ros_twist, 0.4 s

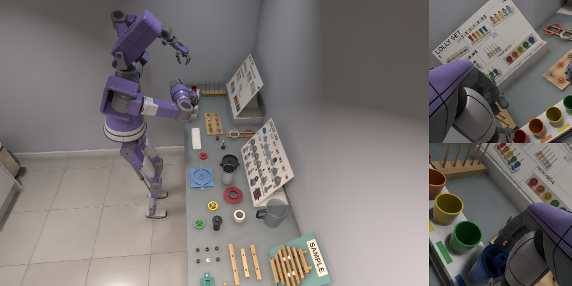R 337 198 977, 0 0 -100, 93 37 0, 45, tips 15 16 124, 24 76 125, 6 76 125, -10 42 56. L 292 390 1193, 0 0 -100, -98 17 0, 26, tips 15 -26 124, 23 -68 125, 6 -67 125, -10 -40 66. Base. Camera 320 -1226 2070, 9 69 -72, 99 -9 4

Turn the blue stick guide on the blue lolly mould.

right_twist: {linear: {x: 0.000, y: 0.001, z: 0.006}, angular: {x: 0.00, y: 0.00, z: 0.22}}
right_gripper: {position: 0.030}
right_thumb: {thumb_x: 0.000, thumb_y: 0.000, thumb_z: 0.000}
right_index: {index_x: 0.000, index_y: 0.000, index_z: 0.000}
right_middle: {middle_x: 0.000, middle_y: 0.000, middle_z: 0.000}
right_ring: {ring_x: 0.000, ring_y: 0.000, ring_z: 0.000}
left_twist: {linear: {x: 0.000, y: 0.000, z: 0.000}, angular: {x: 0.00, y: 0.00, z: 0.00}}
left_gripper: {position: 0.026}
left_thumb: {thumb_x: 0.000, thumb_y: 0.000, thumb_z: 0.000}
left_index: {index_x: 0.000, index_y: 0.000, index_z: 0.000}
left_middle: {middle_x: 0.000, middle_y: 0.000, middle_z: 0.000}
left_ring: {ring_x: 0.000, ring_y: 0.000, ring_z: 0.000}
cmd_vel: {linear: {x: 0.000, y: 0.000}, angular: {z: 0.000}}
